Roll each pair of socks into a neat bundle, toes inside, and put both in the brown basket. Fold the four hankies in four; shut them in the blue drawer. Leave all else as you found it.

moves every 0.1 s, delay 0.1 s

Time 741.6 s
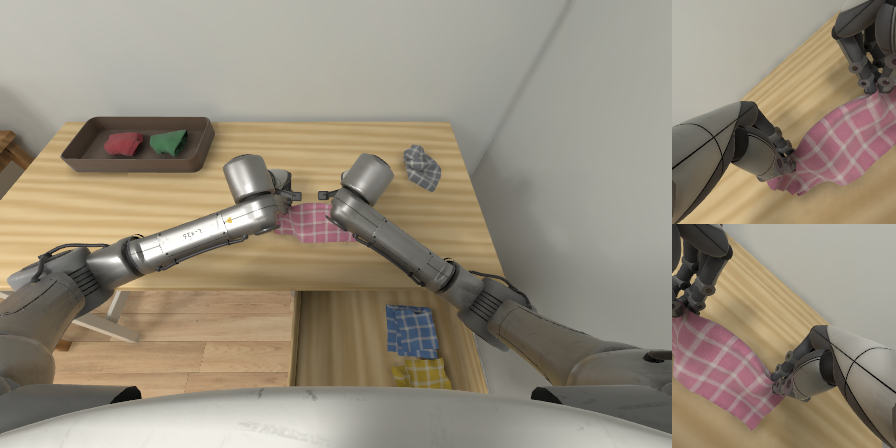C556 R508651366501600495492505599000t517541636i527554636m506554637r489552632e571630288 L466651366499600494488494401000t516461635i525446636m507447637r489449631e390609293 E500556

R501508513499500500500t502520493 L500507513499500500500t502481494
R500508513499500501500t502520493 L500508512499500500500t502481494
R500509512499500501500t502520493 L501509512499500500500t502481494
R501509512499500500500t502520493 L501509512499500500500t502481493
R501509512499500500500t502520493 L501509512499500500500t502481493
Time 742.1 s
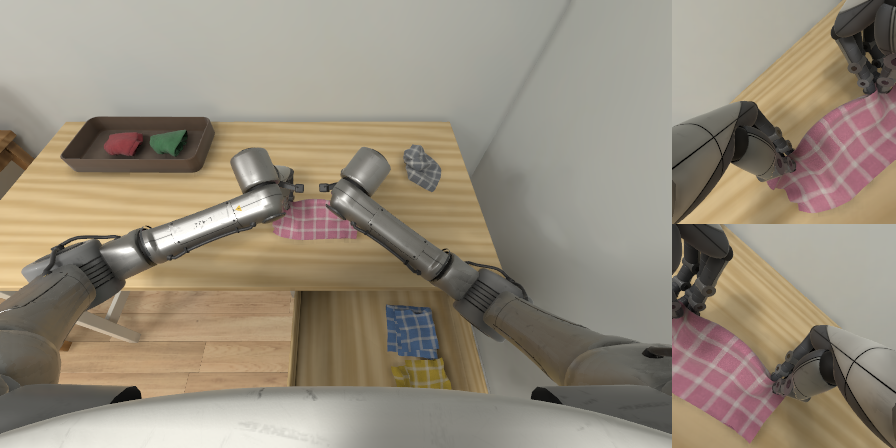C556 R508656374501600492492508599000t517541636i526554636m506554637r489552632e570628292 L466656373499600491488491401000t516461635i525446636m507447637r489449631e393609296 E500556

R500510511t502520493 L500510511t502481493
R500510510500500500500t502520493 L500510511500500500500t502481494
R501510511500500500500t502520493 L501510511t502481494
R501509511t502520493 L501509511500500500500t502481494e507497508
R501509512500500500500t502520493 L500509512t502481493
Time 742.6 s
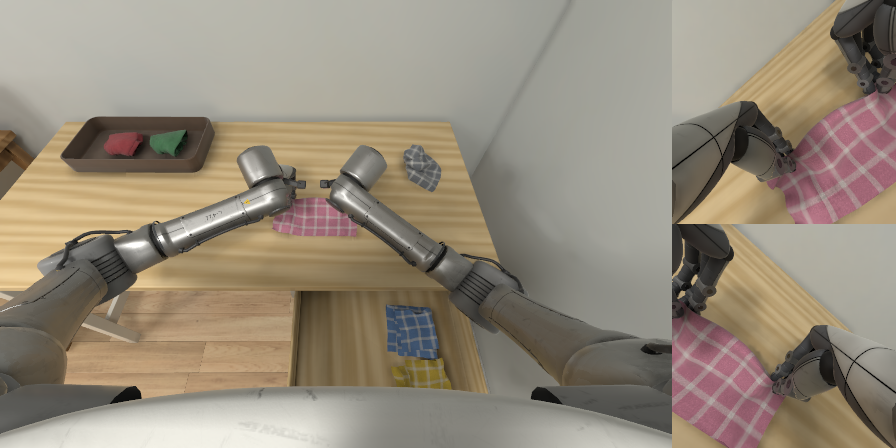C556 R508662380501600490491510599000t517541636i526554636m506554637r489552632e567626295 L466662380499599490488490401000t516461635i525446636m507447637r489449631e397609299 E500556

R501509512t502520493e498493510 L500509512t502481493
R501508511t502520493e503491512 L501509510t502481493
R501506508t502520493e504491512 L501506508t502481494
R501504505t502520493e503492509 L501503506t502481494
R501501502t502520493 Lt502481494
